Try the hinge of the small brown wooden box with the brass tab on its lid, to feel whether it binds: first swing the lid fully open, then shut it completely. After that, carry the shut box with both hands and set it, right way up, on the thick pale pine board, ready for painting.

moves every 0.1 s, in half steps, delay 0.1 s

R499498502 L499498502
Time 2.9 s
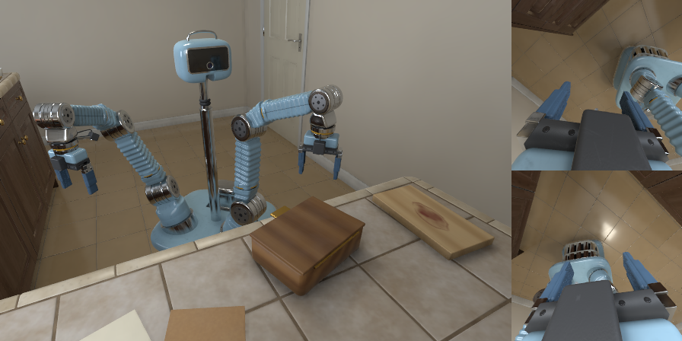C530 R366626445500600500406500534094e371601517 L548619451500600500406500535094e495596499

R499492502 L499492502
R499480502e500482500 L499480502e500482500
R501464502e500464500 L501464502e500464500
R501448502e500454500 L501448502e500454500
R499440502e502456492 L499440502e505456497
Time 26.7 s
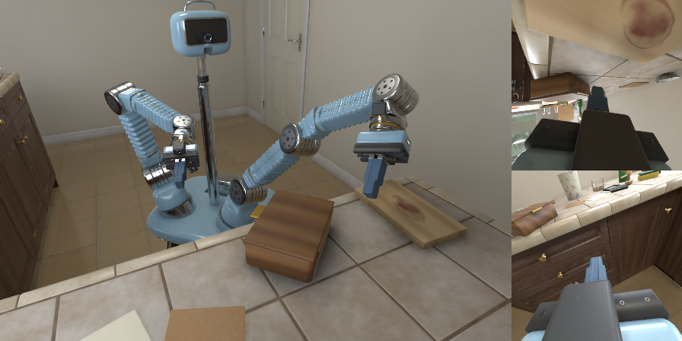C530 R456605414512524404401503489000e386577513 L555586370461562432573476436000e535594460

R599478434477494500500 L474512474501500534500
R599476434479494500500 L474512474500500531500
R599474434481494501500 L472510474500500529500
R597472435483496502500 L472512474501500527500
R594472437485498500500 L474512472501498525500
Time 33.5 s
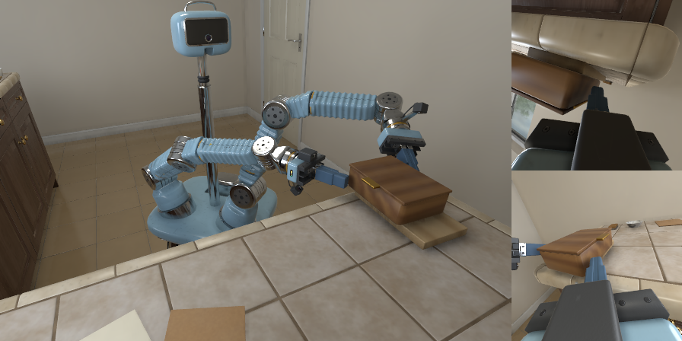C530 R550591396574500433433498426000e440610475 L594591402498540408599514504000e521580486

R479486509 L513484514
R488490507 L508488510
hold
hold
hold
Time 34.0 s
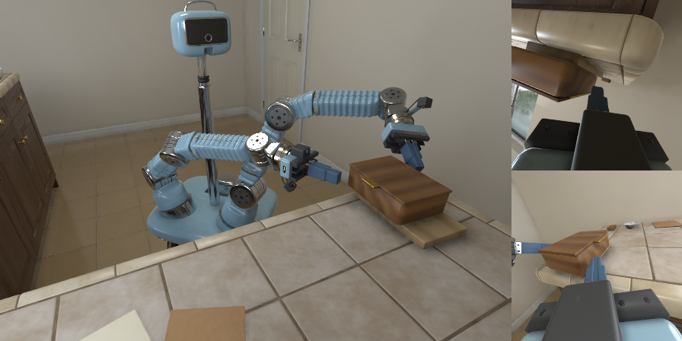C530 R548590396574500433433498426000e437607475 L595590403498540408599514503000e523580485

L497496503
hold
R496496505
R496494507
hold
hold
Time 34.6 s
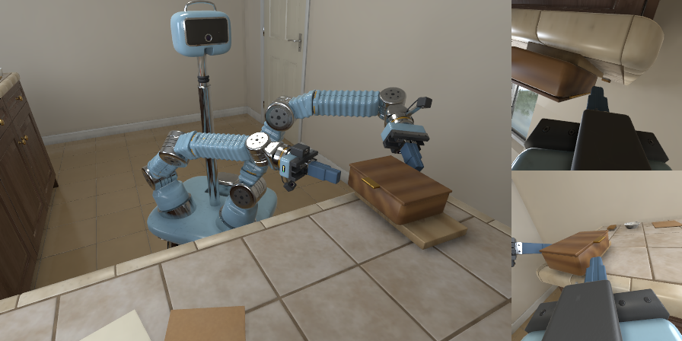C530 R548590397574500433433498426000e436606476 L595589403498540408599514503000e522580485

hold
R486488513500500500540 L508482517500500500540
R471478523500500500540 L518466534500500500540
R448462538500500500540 L527446551500498500540
R435456546500500500540e425446517 L532438559500498500540
R435454548500500500527 L522436556500500500531
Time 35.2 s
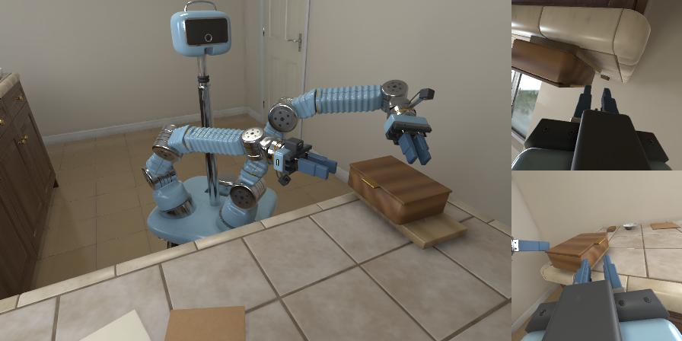C530 R541585402574500433433498426041e425597478 L599582410498540408599514504036e527582484

R447462543 L510444546
R466474532 L503452536
R483486518 L501464527498500499500
L500478516
hold
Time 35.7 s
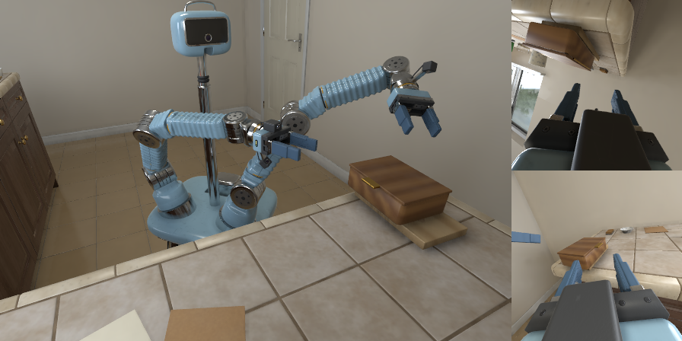C530 R532578409574500433433498426060e416591482 L602571420498540408599513504060e533585484

R499496504
hold
hold
hold
hold
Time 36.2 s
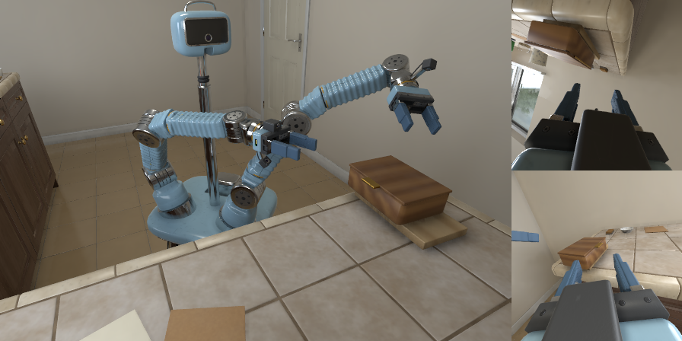C530 R532578410574500433433498426060e416591482 L602571420498540408599514504060e533585484

hold
hold
hold
hold
hold
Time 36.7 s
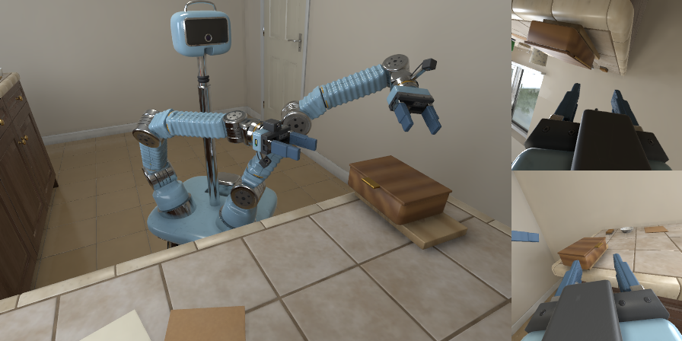C530 R532578410574500433433498426060e416591482 L602571420498540408599513504060e533585484

done
